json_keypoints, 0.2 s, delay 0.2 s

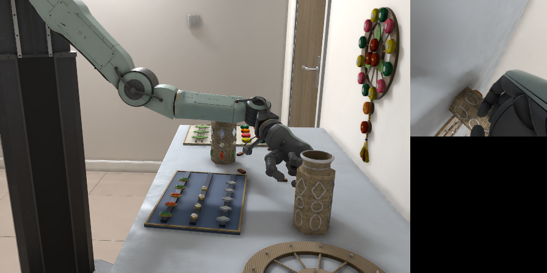R 666 405 77, 64 -72 -26, 66 69 -30, 6, tips 22 38 128, 24 74 130, 8 52 90, -13 49 80. Camera 1261 -188 431, -82 50 -29, 52 85 1
{"arm": {"points": [589.8, 492.0, 108.3, 657.6, 396.1, 80.8, 674.9, 414.1, 73.0], "thumb": [22.2, 37.9, 128.3], "index": [24.0, 74.4, 130.1], "middle": [7.9, 52.0, 89.9], "ring": [-13.5, 48.8, 79.7]}}

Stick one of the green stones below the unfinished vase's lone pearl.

{"arm": {"points": [571.5, 475.6, 128.4, 622.4, 377.9, 78.9, 643.0, 393.8, 75.7], "thumb": [22.8, 37.9, 128.4], "index": [23.4, 73.5, 130.9], "middle": [7.9, 52.0, 90.0], "ring": [-13.6, 49.2, 79.1]}}
